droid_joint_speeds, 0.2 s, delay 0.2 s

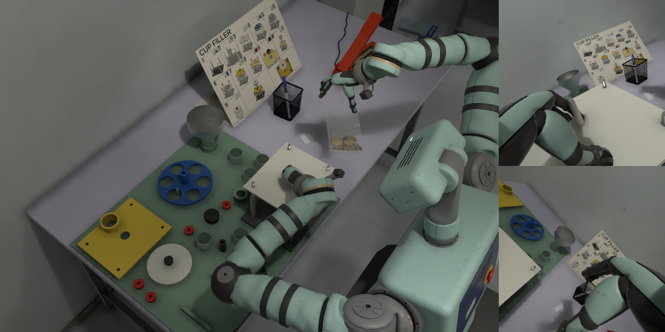R joints 151 93 -104 123 -111 90 -147, 475 -240 1096, 0 0 -100, 100 0 0, 81, tips 13 -10 103, 18 89 104, 3 90 105. L joints 86 35 -60 124 67 -105 138, 474 -71 927, 11 -46 -88, -99 3 -14, 28, tips 12 -13 104, 12 -69 105, 5 -38 53. Torso joints 149. Base. Camera 68 643 1993, 40 -49 -78, -79 -62 -1

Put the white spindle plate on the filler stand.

[0.00, 0.00, 0.00, 0.00, 0.00, 0.00, 0.00, 0.00, 0.000, 0.000, 0.000, 0.000, 0.000, 0.000, 0.000, 0.000, 0.000, -0.05, 0.00, -0.03, 0.00, -0.08, 0.03, -0.02, 0.84, 0.000, 0.000, 0.000, 0.000, 0.000, 0.000, 0.000, 0.000, 0.000, 0.000, 0.000, 0.000, 0.00]
